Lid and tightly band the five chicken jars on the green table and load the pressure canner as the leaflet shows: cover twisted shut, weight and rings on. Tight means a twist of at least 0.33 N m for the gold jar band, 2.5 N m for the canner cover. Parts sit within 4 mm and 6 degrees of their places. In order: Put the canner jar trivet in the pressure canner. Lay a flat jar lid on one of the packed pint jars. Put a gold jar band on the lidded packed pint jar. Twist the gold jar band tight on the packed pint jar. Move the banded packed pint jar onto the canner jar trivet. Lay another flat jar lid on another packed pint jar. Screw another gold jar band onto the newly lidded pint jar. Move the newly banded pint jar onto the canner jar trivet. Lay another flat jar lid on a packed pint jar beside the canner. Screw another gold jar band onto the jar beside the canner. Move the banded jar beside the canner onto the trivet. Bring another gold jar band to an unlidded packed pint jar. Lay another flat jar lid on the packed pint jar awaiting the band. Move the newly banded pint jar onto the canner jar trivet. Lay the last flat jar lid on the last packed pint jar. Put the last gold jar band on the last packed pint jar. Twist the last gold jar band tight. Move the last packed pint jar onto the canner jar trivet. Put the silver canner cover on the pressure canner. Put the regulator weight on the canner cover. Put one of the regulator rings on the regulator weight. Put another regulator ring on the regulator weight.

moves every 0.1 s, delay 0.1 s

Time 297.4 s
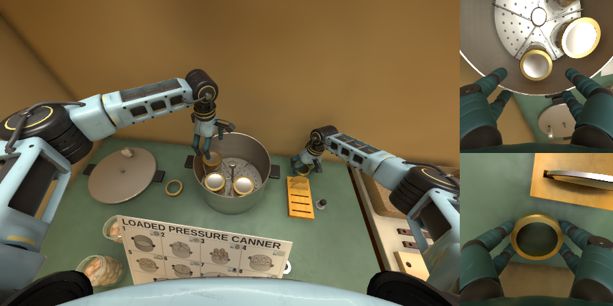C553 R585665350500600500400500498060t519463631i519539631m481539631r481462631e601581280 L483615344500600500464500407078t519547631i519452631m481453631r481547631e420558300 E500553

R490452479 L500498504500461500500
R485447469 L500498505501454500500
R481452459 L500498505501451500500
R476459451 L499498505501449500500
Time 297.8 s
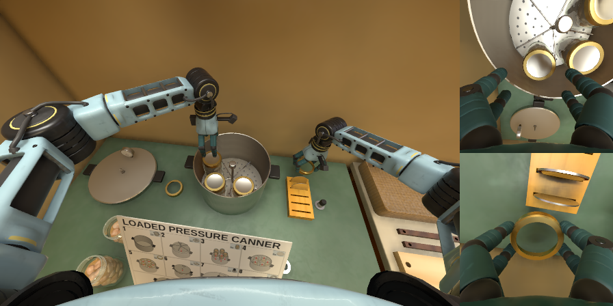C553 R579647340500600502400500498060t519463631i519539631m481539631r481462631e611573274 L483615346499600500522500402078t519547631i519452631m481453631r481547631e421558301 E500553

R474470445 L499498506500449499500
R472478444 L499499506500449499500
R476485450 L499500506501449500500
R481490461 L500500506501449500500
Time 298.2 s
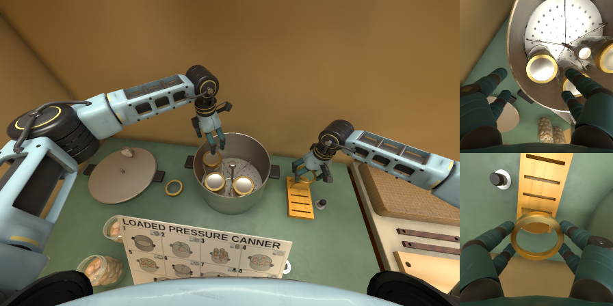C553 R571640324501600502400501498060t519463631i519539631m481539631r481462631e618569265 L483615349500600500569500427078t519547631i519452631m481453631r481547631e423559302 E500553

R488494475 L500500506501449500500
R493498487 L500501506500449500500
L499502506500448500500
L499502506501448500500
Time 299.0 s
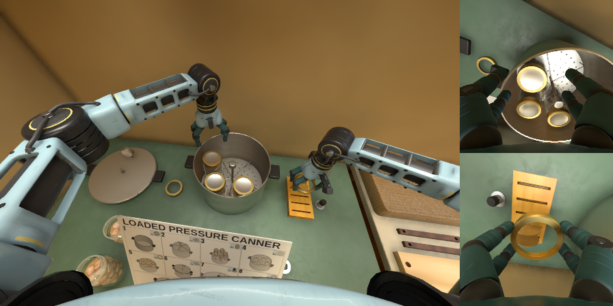C553 R568639318500600500400500498060t519463631i519539631m481539631r481462631e620568263 L484617354500600500591501541078t519547631i519452631m481453631r481547631e427560302 E500553

Ri501475495m501475495 L500501501500481500500
L500500500501490500500
hold
hold
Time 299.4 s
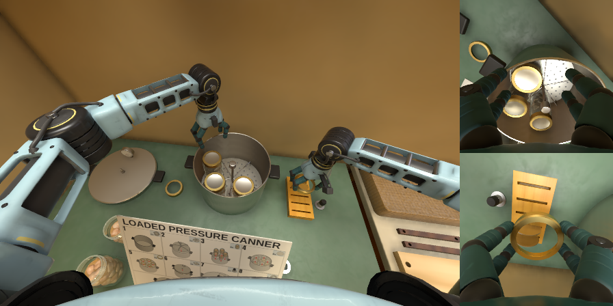C553 R568639318500600500400500498060t519463631i519539631m481539631r481462631e620568263 L484617354499600500585500553078t519547631i519452631m481453631r481547631e427561302 E500553

hold
hold
B500500497
B498500489
Ri501476496m501475496r501523496 B497499477
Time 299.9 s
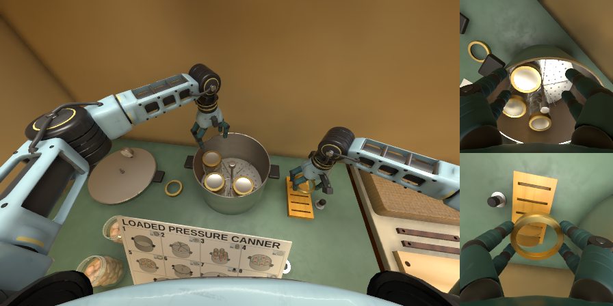C553 R568639318500600500400500498060t519463631i519539631m481539631r481462631e620568262 L484617354500600500585500553078t519547631i519452631m481453631r481547631e427560302 E500553

B495499464
R501499498i501476496m501475496r501523496 B494499453
Ri501476496m501475496r501523496 B493499444
Ri501476495m501475495r501523495 B492499436
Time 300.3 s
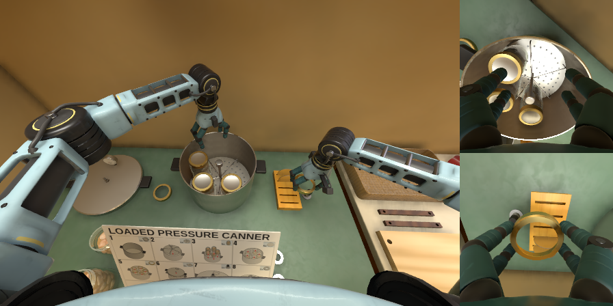C553 R568639318500600500400500498060t519463631i519539631m481539631r481462631e620568262 L484617354499600500585500553078t519547631i519452631m481453631r481547631e427560302 E500553

Ri501476495m501475495r501523495 B490499430
Ri501476496m501475496r501523496 B490499426
Ri501476496m501475496r501523496 B490499423
Ri501476496m501475496r501523496 B490499423
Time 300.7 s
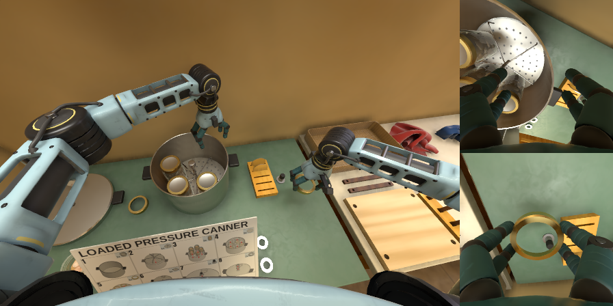C553 R568639318500600500400500498060t519463631i519539631m481539631r481462631e620568262 L484617354499600500585500553078t519547631i519452631m481453631r481547631e427560302 E500553

Ri501476496m501475496r501523496 B490499426
Ri501476496m501475496r501523496 B491499431
Ri501476496m501475496r501523496 B491499437
Ri501476496m501475496r501523496 B492499444
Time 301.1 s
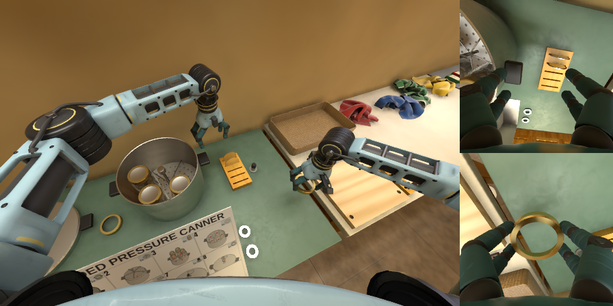C553 R568639318500600500400500498060t519463631i519539631m481539631r481462631e619568263 L484617354499600500585500553078t519547631i519452631m481453631r481547631e427560302 E500553

Ri502476496m502475496r502523496 B494500454
Ri502476496m502475496r502523496 B496500465
Ri502476496m502475496r502523496 B497500477
Ri502476496m502475496r502523496 B499499489
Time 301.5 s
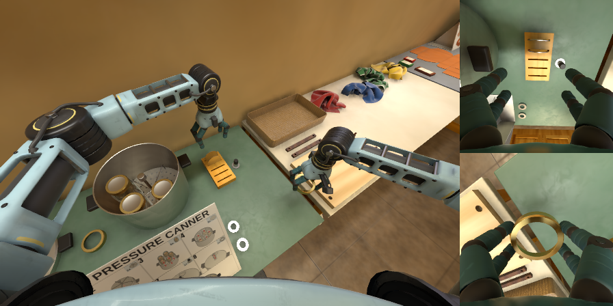C553 R568639318500600500400500498060t519463631i519539631m481539631r481462631e619568263 L484617354499600500585500553078t519547631i519452631m481453631r481547631e427561303 E500553

Ri502476496m502475496r502523496
Ri502476496m502475496r502523496
Ri502476496m502475496r502523496
Ri502476496m502475496r502523496
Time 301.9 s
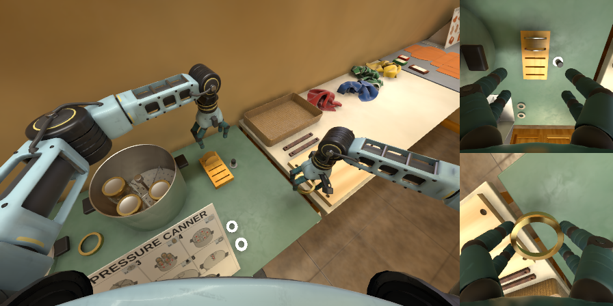C553 R568639318500600500400500498060t519463631i519539631m481539631r481462631e620568262 L484617354499600500585500553078t519547631i519452631m481453631r481547631e427561302 E500553

Ri502476496m502475496r502523496
Rt499517498i502476496m502475496r502523496
Ri502476496m502475496r502523496
Ri502476496m502475496r502523496
Ri502476495m502475495r502523496
Ri502475495m502475495r502523496
Ri502475495m502475495r502523496
Ri502475495m502475495r502523495
R498497499i502476495m502475495r502523495 L499502499
R493492498i502476495m502475495r502523495 L499510499
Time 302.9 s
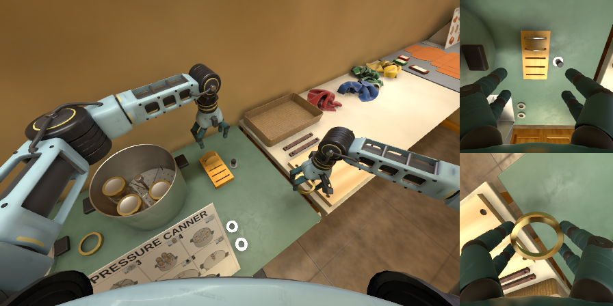C553 R568639318500600500400500498060t519463631i519539631m481539631r481462631e620568263 L484617354499600500585500553078t519547631i519452631m481453631r481547631e427561302 E500553

R486484498i502476495m502475495r502523496 L498522499
R476474497i502475495m502475495r502523496 L498539498
R465465496i502476495m502475495r502522496 L497553498
R456459496i502476495m502475495r502522496 L497561498
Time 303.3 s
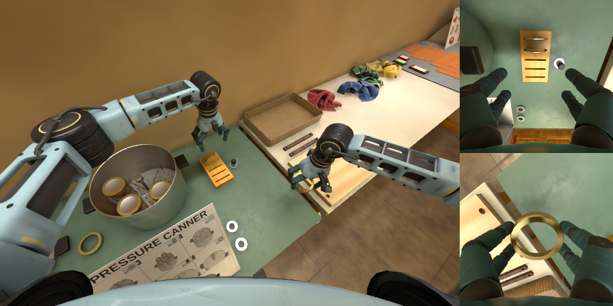C553 R561631317500600501400500498060t519463631i519539631m481539631r481462631e618568266 L484629354499600500585501553079t519547631i519452631m481453631r481547631e428566302 E500553

R450459495i502476495m502475495r502522496 L497558499
R449464494t499516497i502476495m502475495r502522496 L498546498
R453471494i502476496m502475496r502522496 L498531498
R463480495i502476496m502475496r502522496
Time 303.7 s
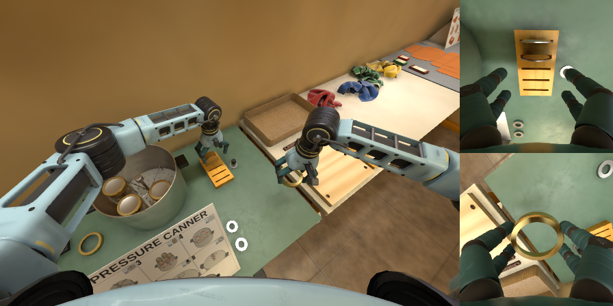C553 R545618316500600501400500498060t518463631i519539631m481539631r481462631e611569277 L483646354499600500585501553079t519547631i519452631m481453631r481547631e431573300 E500553

R475487496t500516498i502476496m502475496r502522496
R487493498i502476496m502475496r502522496
Ri502476496m502475496r502522496 L500500499
Ri502476496m502475496r502522496
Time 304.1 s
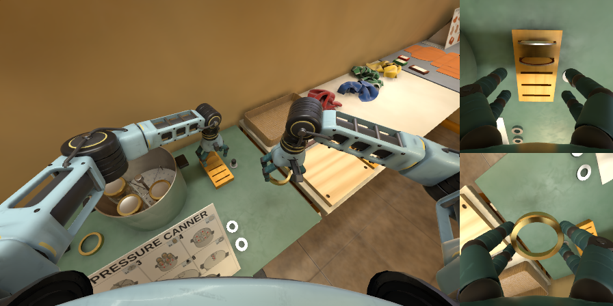C553 R539615315500600500400500498060t519463631i519539631m481539631r481462631e607569281 L483647354499600500585500553079t519547631i519452631m481453631r481547631e431574300 E500553

R499500499i502476496m502475496r502522496
Ri502476496m502476496r502522496
Ri502476496m502476496r502522496
Ri502476496m502476496r502522496 L499505499
Ri502476496m502475496r502522496 L498513500
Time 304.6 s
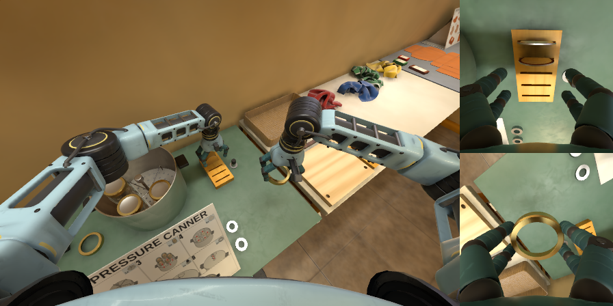C553 R538615315500600500400500498060t519463631i519539631m481539631r481462631e606569281 L483647354499600500585500553079t519547631i519452631m481453631r481547631e432574300 E500553

Ri502476496m502475496r502522496 L498525500
Ri502476496m502476496r502522496 L498534500
Ri502476496m502476496r502522496 L498533499
Ri502476496m502476496r502522496 L499524499
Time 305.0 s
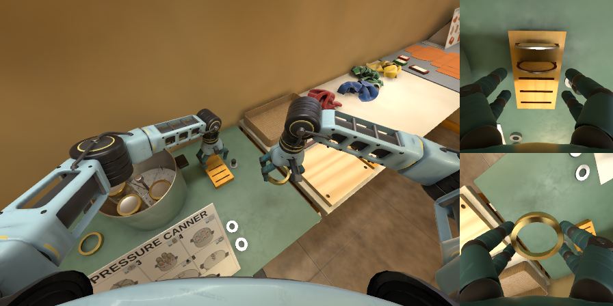C553 R538615315500600500400500498060t519463631i519539631m481539631r481462631e606569281 L483658354499600500585501553079t519547631i519452631m481453631r481547631e435578299 E500553

Ri502476496m502476496r502522496 L499513499
Ri502476496m502476496r502522496
Ri502476496m502476496r502522496
Ri502476496m502476496r502522496 Lt500496500i500504500m500504500r500496500
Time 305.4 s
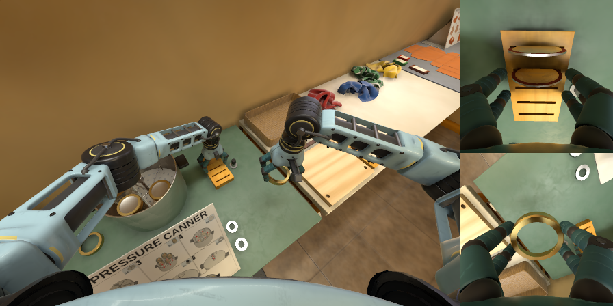C553 R538615315500600500400500498060t519463631i519539631m481539631r481462631e606569281 L482661354499600500585500553079t519547631i519452631m481453631r481547631e437580298 E500553

Ri502476496m502476496r502522496 Lt500495500i500511500m500510500r500495500
Ri502476496m502476496r502522496 Lt500495500m500505500r500495500
Ri502476496m502476496r502522496 Lt500495500i500505500m500505500r500495500
Ri502476496m502476496r502522496 Lt500495500i500503500m500504500r500495500
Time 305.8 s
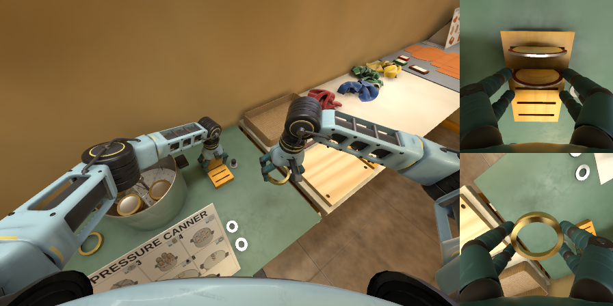C553 R538615315500600500400500498060t519463631i519539631m481539631r481462631e606569281 L482661354499600500585500553065t519542631i519460631m481460631r481542631e437580298 E500553

Ri502476496m502476496r502522496 Lt500499500i500501500m500501500r500499500
Ri502476496m502476496r502522496 Lt500499500i500505500m500502500r500498500
Ri502476496m502476496r502522496
Ri502476496m502476496r502522496 Lt500497500i500506500m500502500r500497500
Ri502476496m502476496r502522496 Li500505500m500502500
Ri502476496m502476496r502522496
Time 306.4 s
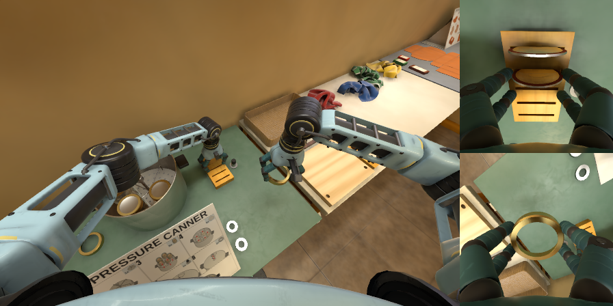C553 R538615315500600500400500498060t519463631i519539631m481539631r481462631e606569281 L482661354499600500585500553064t519542631i519461631m481463631r481538631e437580298 E500553

Ri502476496m502476496r502522496
Ri502476496m502476496r502522496
R500496499i502476496m502476496r502522496 L500497499
R500487499i502476496m502476496r502522496 L500492499
R499473499i502476496m502476496r502522496 L499486499
R499456499i502476496m502476496r502522496e497481508 L499478498
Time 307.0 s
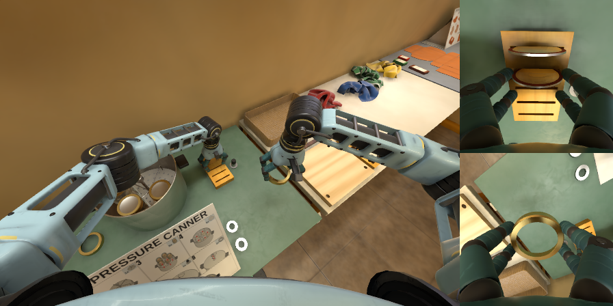C553 R539613315500600500400500498060t519463631i519539631m481539631r481462631e606568282 L483660354499600500585500553064t519542631i519461631m481463631r481537631e436579299 E500553

R499447499i502476496m502476496r502522496e497472509 L499471498
R499452498i502476496m502476496r502522496e499468507 L499466498
R499464498i502476496m502476496r502522496e499473505 L499461499
Ri502476496m502476496r502522496e499483503 L500453499
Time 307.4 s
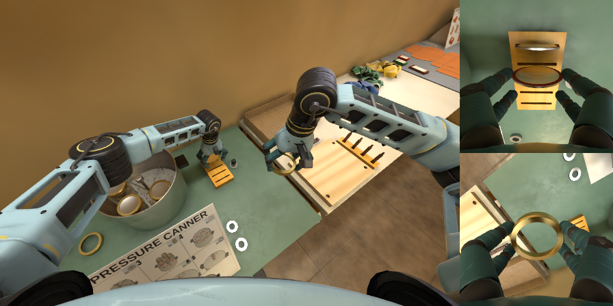C553 R539596315500600501400500498060t519463631i519539631m481539631r481462631e606558284 L482649354499600501585500553064t519542631i519461631m481463631r481537631e431574300 E500553

R500491499i502476496m502476496r503522496 L500444499
Ri503476496m502476496r503522496 L500436499
Ri503476496m503476496r503522496 L500433498
Ri503476496m503476496r503522496 L499434498
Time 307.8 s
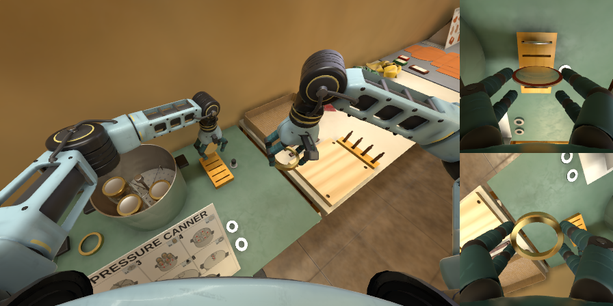C553 R539593315500600500400500498060t519463631i519539631m481539631r481462631e606556284 L483631354500600501585500553064t519542631i519461631m481463631r481537631e427565301 E500553

R499500499i503476496m503476496r503522496 L500442498
Rt499516498i503476496m503476496r503522496 L499456499
Ri503476496m503476496r503522496 L500470499
Ri503476496m503476496r503522496
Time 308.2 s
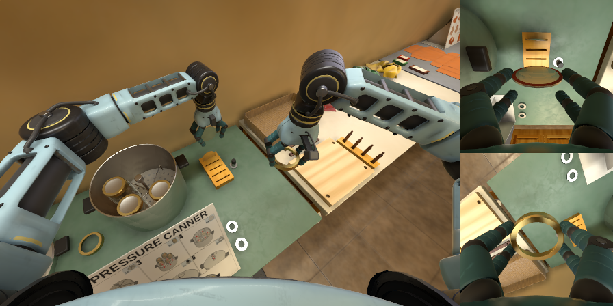C553 R538594315500600500400500498060t518463631i519539631m481539631r481462631e606556284 L483612354500600501585500553064t519542631i519461631m481463631r481537631e426558302 E500553

Ri503476496m503475496r503522496
Ri503476496m503475496r503522496 L499498499
Ri503476496m503475496r503522496
Ri503476496m503475496r503522496
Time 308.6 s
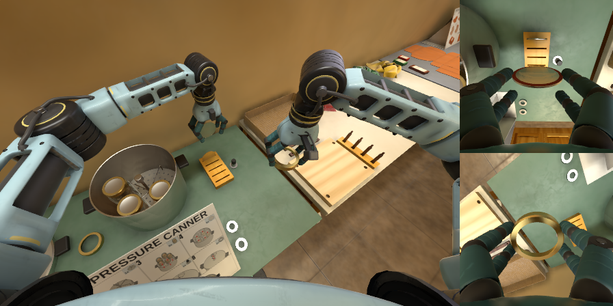C553 R538594315500600500400500498060t518463631i519539631m481539631r481462631e606556284 L483610354499600500585500553064t519542631i519461631m481463631r481537631e426557302 E500553

Ri503476496m503475496r503522496
Ri503476495m503475495r503522496 B499501503
Ri503476495m503475495r503522496 B497502511
Ri503476496m503475496r503522496 B495503520
Ri503476496m503475496r503522496 B493505529
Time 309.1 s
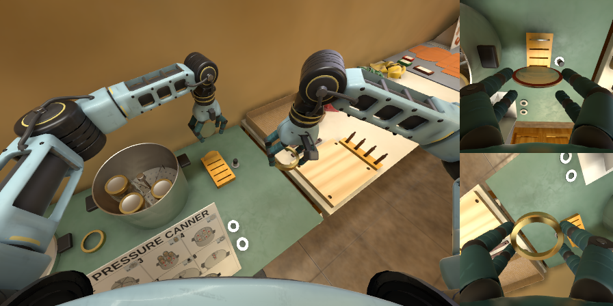C553 R538594315500600500400500498060t518463631i519539631m481539631r481462631e606556284 L482610354499600500585500553064t519542631i519461631m481463631r481537631e425557302 E500553

Ri503476496m503475496r503522496 L498499498 B490506538
Ri503476496m503475496r503522496 B488507546
Ri503476496m503475496r503522496 B486509553
Ri503476496m502475496r503522496 B484510559
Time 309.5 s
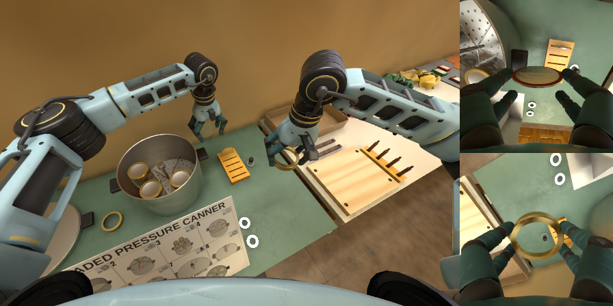C553 R538594315500600500400500497060t518463631i519539631m481539631r481462631e608556282 L482610354499600500585500553064t519542631i519461631m481463631r481537631e428557304 E500553

Ri502476496m502475496r503522496 B482510566
Ri502476496m502475496r503522496 B481511571
Ri502476496m502475496r502522496 B480512575
Ri502476496m502475496r502522496 B479512578
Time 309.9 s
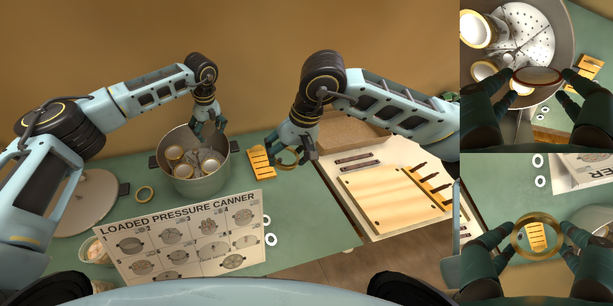C553 R538594315500600500400500498060t518463631i519539631m481539631r481462631e606556284 L483610354499600500585500553064t519542631i519461631m481463631r481537631e426557302 E500553

Ri502476496m502475496r502522496 B479512580
Ri502476496m502475496r502522496 B479513581
Ri502476496m502475496r502522496 B478513582
Ri502476496m502475496r502522496 B478512581
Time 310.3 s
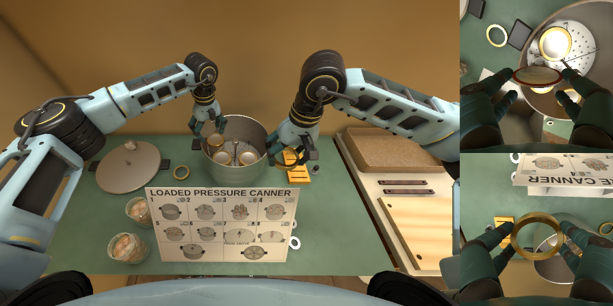C553 R538594315500600500400500498060t518463631i519539631m481539631r481462631e606556284 L483610354500600500585500553064t519542631i519461631m481463631r481537631e426557302 E500553

Ri502476496m502475496r502522496 B479512578
Ri502476496m502475496r502522496 B480512575
Ri502476496m502475496r502522496 B481511571
Ri502476496m502475496r502522496 B482510567
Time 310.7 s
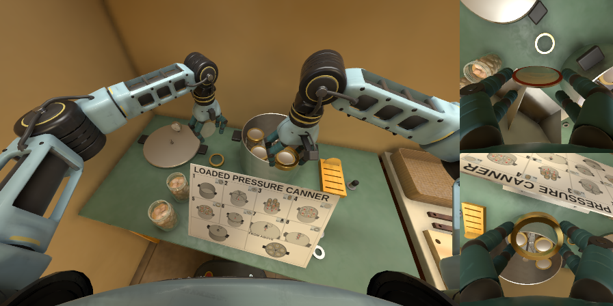C553 R539594315500600500400500498060t518463631i519539631m481539631r481462631e607556284 L483610354500600500585500553064t519542631i519461631m481463631r481537631e426557302 E500553

Ri502476496m502475496r502522496 B484510561
Ri502476496m502475496r502522496 B486509554
Ri502476496m502475496r502522496 B488507546
Ri502476496m502475496r502522496 B490506538
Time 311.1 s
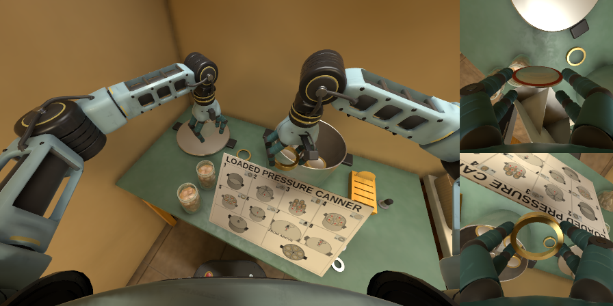C553 R539594315500600500400500498060t518463631i519539631m481539631r481462631e607556284 L483610354500600500585500553064t519542631i519461631m481463631r481537631e427557302 E500553

Ri502476496m502475496r502522496 B492505530
Ri502476496m502475496r502522496 B495504521
Ri502476496m502475496r502522496 B497502512
Ri502476496m502475496r502522496
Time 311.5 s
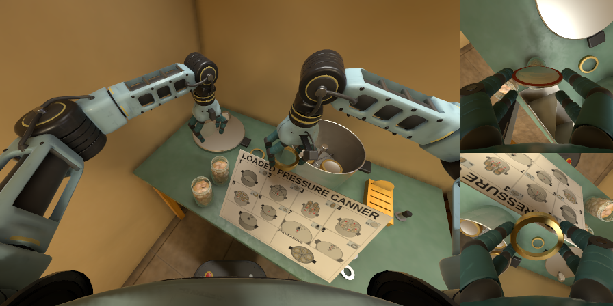C553 R539594315500600500400500498060t518463631i519539631m481539631r481462631e607556285 L483610354500600500585500553064t519542631i519461631m481463631r481537631e427557303 E500553

Ri502476496m502475496r502522496
Ri502476496m502475496r502522496
Ri502476496m502475496r502522496
Ri502476496m502475496r502522496
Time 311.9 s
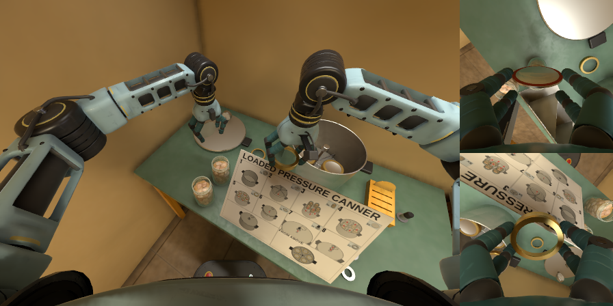C553 R538594315500600500400500498060t518463631i519539631m481539631r481462631e606556284 L483610354499600500585500553064t519542631i519461631m481463631r481537631e426557302 E500553

Ri502476496m502475496r502522496
Ri502476496m502475495r502522496
Ri502476496m502475495r502522496
Ri502476496m502475496r502522496
Ri502476496m502475496r502522496
Ri502476496m502475496r502522496
Ri502476496m502475495r502522496
Ri502476496m502475495r502522496
Ri502476496m502475496r502522496 L500499493500499500500
Ri502476496m502475496r502522496 L500499484500497500500
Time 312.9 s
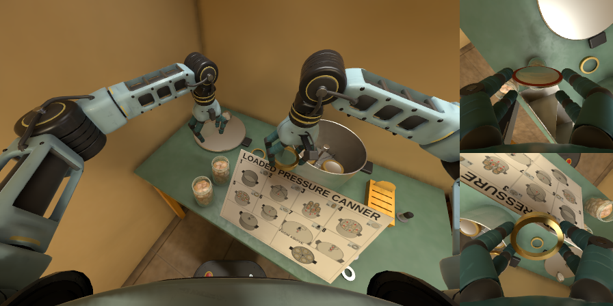C553 R538594315500600500400500498060t518463631i519539631m481539631r481462631e606556284 L483610354499600500585500553064t519542631i519461631m481463631r481537631e426557302 E500553

Ri502476496m502475496r502522496 L501500469500494500500
Ri502476496m502475495r502522496 L502501454500491500500
Ri502476496m502475495r502522496 L502505440500489500500
Ri502476496m502475496r502522496 L502508432499487500500
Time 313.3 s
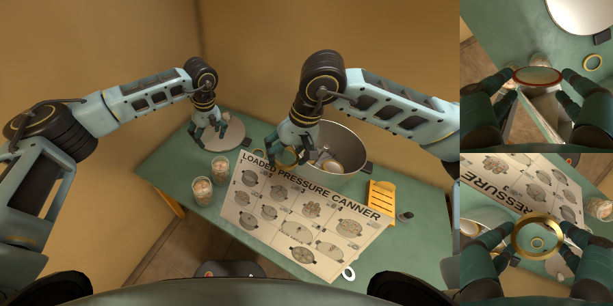C553 R538594315500600500400500497060t518463631i519539631m481539631r481462631e606556284 L483611340499600501580500560064t519542631i519461631m481463631r481537631e418559300 E500553

Ri502476496m502475496r502522496 L502513429499487500500
Ri502476496m502475496r502522496 L503518431498487500500
Ri502476496m502475495r502522496 L503525440498489500500
Ri502476496m502475495r502522496 L502531452498491500500
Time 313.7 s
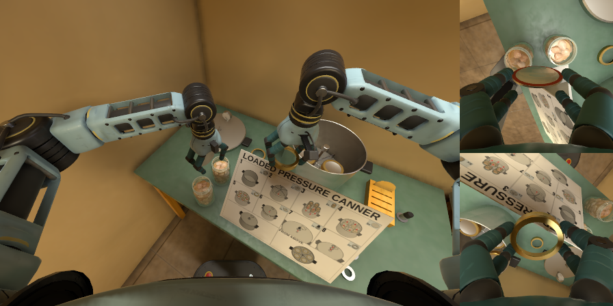C553 R539594315500600500400500498060t518463631i519539631m481539631r481462631e606556284 L484616318499600501570499572064t519542631i519461631m481463631r481537631e411563297 E500553

Ri502476496m502475495r502522496 L501531468499494500500
Ri502476496m502475496r502522496 L500527482
Ri502476496m502475496r502522496 L500517491
Ri502476496m502475496r502522496
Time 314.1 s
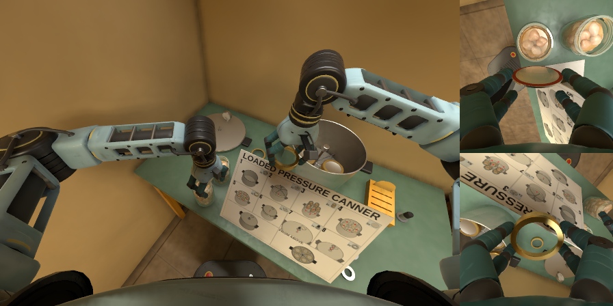C553 R538594315500600500400500498060t518463631i519539631m481539631r481462631e606556284 L484625310499600501566500575064t519542631i519461631m481463631r481537631e410568295 E500553

Ri502476496m502475495r502522496 L500503498
Ri502476496m502475495r502522496
Ri502476496m502475495r502522496
Ri502476496m502475496r502522496
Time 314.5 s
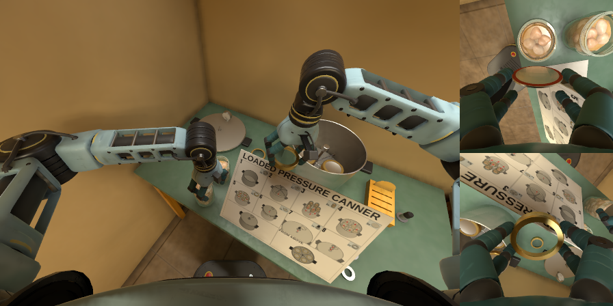C553 R538594315500600500400500497060t518463631i519539631m481539631r481462631e606556284 L485627310499600500566500575064t519542631i519461631m481463631r481537631e410568295 E500553

Ri502476496m502475496r502522496 L499499500498499498500
Ri502476496m502475495r502522496 L497499501495499493500
Ri502476496m502475495r502522496 L495499502490500487500
Ri502476496m502475495r502522496 L491500504484500480500
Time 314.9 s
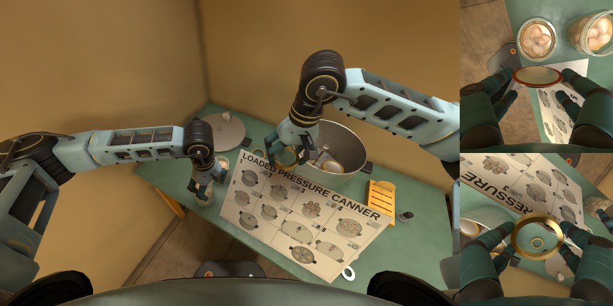C553 R538594315500600500400500498060t518463631i519539631m481539631r481462631e606556284 L484627310506600495565500576064t519542631i519461631m481463631r481537631e407569293 E500553

Ri502476496m502475496r502522496 L489501506479500475500
Ri502476496m502475496r502522496 L487502508477500473500
Ri502476496m502475495r502522496 L487503509476500472500
Ri502476496m502475495r502522496 L488505510476500471500
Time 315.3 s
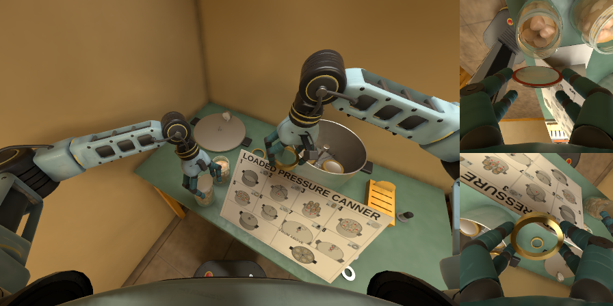C553 R539594315500600500400500498060t518463631i519539631m481539631r481462631e606556284 L481627312534589469566501575064t519542631i519461631m481463631r481537631e399573286 E500553

Ri502476496m502475495r502522496 L488506509476499471500
Ri502476496m502475495r502522496 L489507509477499472500
Ri502476496m502475495r502522496 L489508508480499475500
Ri502476496m502475496r502522496 L491510506485500481500
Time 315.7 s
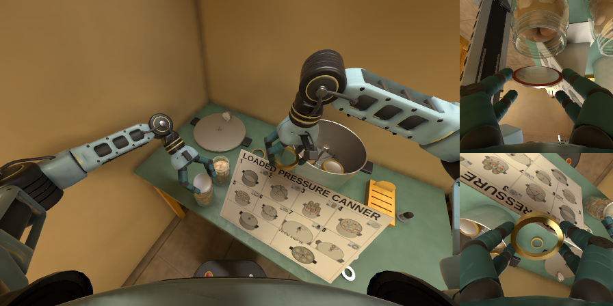C553 R539594315500600500400500498060t518463631i519539631m481539631r481462631e606556284 L477629315562558446566500576064t519542631i519461631m481463631r481537631e400580283 E500553

Ri502476496m502475496r502522496 L494512504491500488500
Ri502476496m502475495r502522496 L496512503
Ri502476496m502475495r502522496 L497511502
Ri502476496m502475495r502522496 L497511501
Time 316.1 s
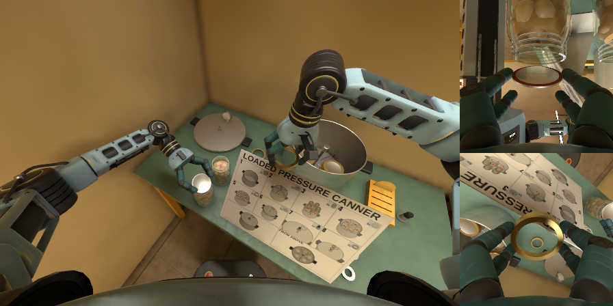C553 R539594315500600500400500498060t518463631i519539631m481539631r481462631e606556284 L476633317566550443566499575064t519542631i519461631m481463631r481537631e403584283 E500553

Ri502476496m502475495r502522496 L497510501
Ri502476496m502475496r502522496 L498508500
Ri502476496m502475496r502522496 L499505500t500498500i500502500
Ri502476496m502475495r502522496 L500503499t500499500i500501500
